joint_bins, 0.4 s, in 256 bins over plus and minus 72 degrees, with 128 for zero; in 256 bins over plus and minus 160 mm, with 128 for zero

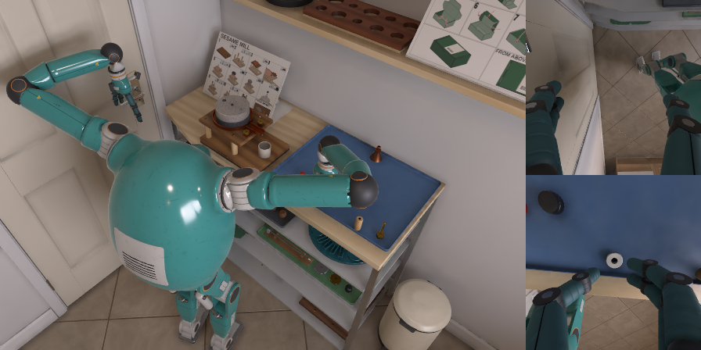R joints 84 104 -88 126 -85 69 -44, 326 -392 59, 1 0 -100, -12 -99 0, 35, tips 0 -26 145, 12 25 146, -12 25 147. L joints 80 121 -50 131 -57 94 -74, 251 378 239, 0 -1 -100, -35 -94 1, 126, tips 0 75 145, 12 -74 147, -12 -74 147. Torso joints 481. Base. Camera -657 -621 1198, 62 30 -73, 43 -90 0

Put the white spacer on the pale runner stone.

124 125 126 127 123 123 130 70 128 128 128 128 128 128 128 128 128 128 128 128 128 128 128 128 255 128 128 128 128 128 128 128 128 128 128 128 128 128
